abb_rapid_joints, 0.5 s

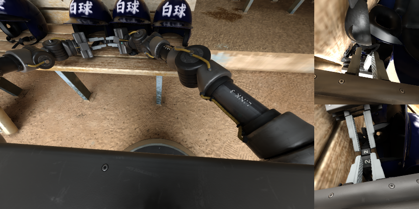R joints 84 -22 -112 24 5 23 -152, 707 301 50, 33 91 -23, 35 11 93, 18. L joints 88 61 -110 83 13 27 -162, 695 337 51, 64 -76 -15, 36 11 93, 22. Torso joints 145. Head 4 59. Camera 118 5 395, 51 3 -86, 7 -100 0
T_ROB_R: MoveAbsJ [84.0,-22.5,-111.8,24.3,5.2,22.7,-151.6], vmax, fine, tool0;
T_ROB_R: g_MoveTo 18.1;
T_ROB_L: MoveAbsJ [88.1,60.6,-110.4,82.9,13.1,27.1,-162.2], vmax, fine, tool0;
T_ROB_L: g_MoveTo 22.0;
Set_torso [144.8];
Set_head [3.8,59.0];

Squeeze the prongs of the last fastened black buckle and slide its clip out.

T_ROB_R: MoveAbsJ [84.0,-21.9,-112.1,24.3,4.9,22.5,-151.6], vmax, fine, tool0;
T_ROB_R: g_MoveTo 0.0;
T_ROB_L: MoveAbsJ [88.2,62.0,-110.4,83.4,13.1,27.6,-162.3], vmax, fine, tool0;
T_ROB_L: g_MoveTo 0.0;
